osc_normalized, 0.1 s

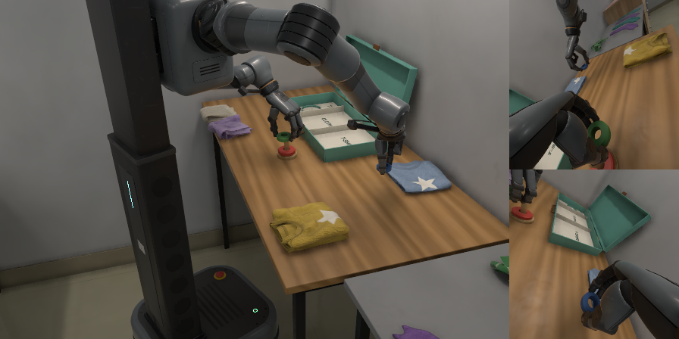R 395 -424 100, 1 -1 -100, 84 54 0, 33, tips 17 21 124, 26 70 125, 6 70 125, -14 42 56. L 315 -99 101, 0 -1 -100, -38 92 -1, 42, tips 16 -14 124, 26 -72 125, 6 -72 124, -13 -42 57. Base. Camera -523 -1154 725, 49 72 -48, 81 -58 -5

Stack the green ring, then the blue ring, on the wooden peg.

[-0.036, 0.084, 0.003, -0.004, -0.003, 0.071, 0.62, 0.000, 0.000, 0.000, 0.000, 0.000, 0.000, 0.000, 0.000, 0.000, 0.000, 0.000, 0.000, 0.036, 0.038, -0.001, 0.000, 0.000, 0.000, 0.44, 0.000, 0.000, 0.000, 0.000, 0.000, 0.000, 0.000, 0.000, 0.000, 0.000, 0.000, 0.000, 0.000, 0.000, 0.000]
